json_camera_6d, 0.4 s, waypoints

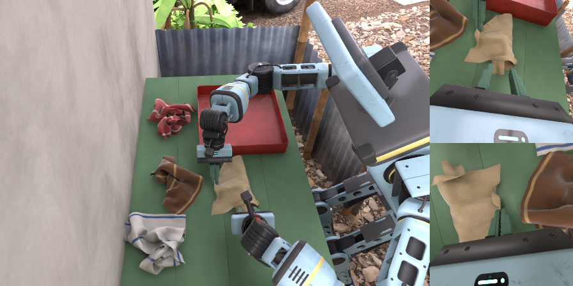R 0 125 1174, 2 94 35, -100 4 -5, 2. L 96 202 1041, -5 -11 99, 100 -4 4, 35. Base. Camera 974, 0 -68 -73
{"right": {"position": [0.000, 0.125, 1.174], "rotation": [0.060, 0.348, -0.936, -0.998, 0.036, -0.051], "gripper": 0.002}, "left": {"position": [0.096, 0.202, 1.041], "rotation": [-0.036, -0.993, -0.117, 0.998, -0.041, 0.041], "gripper": 0.035}, "base": [0.000, 0.000, 0.000]}

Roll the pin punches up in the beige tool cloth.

{"right": {"position": [-0.001, 0.124, 1.174], "rotation": [0.061, 0.347, -0.936, -0.998, 0.036, -0.051], "gripper": 0.000}, "left": {"position": [0.094, 0.157, 1.055], "rotation": [-0.040, -0.999, -0.004, 0.998, -0.040, 0.040], "gripper": 0.062}, "base": [0.000, 0.000, 0.000]}
